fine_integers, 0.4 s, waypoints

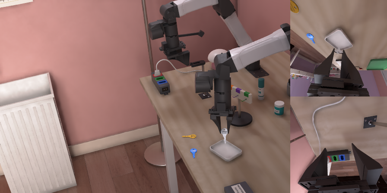R 399 -298 127, -4 -3 -100, -5 100 -3, 75. L 432 216 75, 18 35 -92, -88 48 2, 24. Camera 909 1376 964, -15 -85 -50, -96 25 -13
39934,-29770,12718,692,-30950,421,7500,43216,21624,7537,-14135,24015,3106,2406

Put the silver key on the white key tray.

39931,-29760,12713,696,-30948,421,7500,44020,23605,5953,-15558,22120,3846,2286
